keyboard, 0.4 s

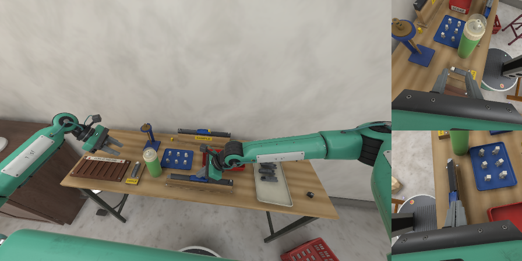R 17 583 321, -58 81 6, 10 0 99, 0. L -349 511 405, 64 77 4, 6 0 -100, 38. Base. Camera 678, 0 70 72, 100 0 0

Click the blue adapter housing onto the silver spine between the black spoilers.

R> f3 w2 z8 L> s1
